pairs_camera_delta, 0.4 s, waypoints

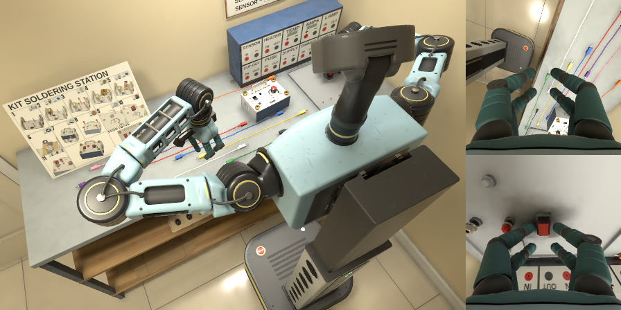R 413 -370 1322, -7 33 94, -89 40 -21, 27, tips 19 -21 131, 19 22 131, -19 20 131, -19 -20 131. L -78 -20 902, 5 54 84, -72 -56 41, 21, tips 18 18 131, 19 -19 131, -19 -19 131, -19 19 131. Base. Camera 963, -5 -54 -84

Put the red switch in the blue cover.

R: position x=-1 y=-12 z=-22 rotation rx=+0.4 ry=+2.0 rz=+2.3 grip=+1 thumb thumb_x=+0 thumb_y=-2 thumb_z=+0 index index_x=+0 index_y=+0 index_z=+0 middle middle_x=+0 middle_y=+3 middle_z=+0 ring ring_x=+0 ring_y=-3 ring_z=+0 | L: position x=+0 y=+0 z=+0 index index_x=+0 index_y=+0 index_z=+0 middle middle_x=+0 middle_y=+1 middle_z=+0 ring ring_x=+0 ring_y=+0 ring_z=+0 | base forward=+0 left=+0 turn_left=+0.0
